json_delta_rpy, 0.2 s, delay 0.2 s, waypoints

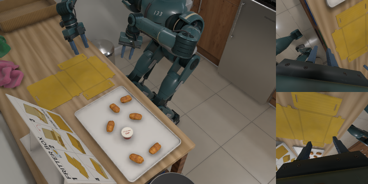R 513 -68 957, -5 41 -91, -90 -40 -13, 70. L 340 83 927, 24 -7 -97, 76 -60 23, 30. Base. Camera 905 907 1777, -41 -52 -75, -80 60 1

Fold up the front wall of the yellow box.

{"right": {"position": {"x": 90.0, "y": 31.4, "z": -35.5}, "rotation": {"roll": 7.3, "pitch": 9.5, "yaw": -28.8}}, "left": {"position": {"x": -18.7, "y": -38.5, "z": -21.5}, "rotation": {"roll": -5.9, "pitch": -4.2, "yaw": 24.6}, "grip": 0.00}, "base": {"forward": 0.2, "left": 0.0, "turn_left": 0.0}}
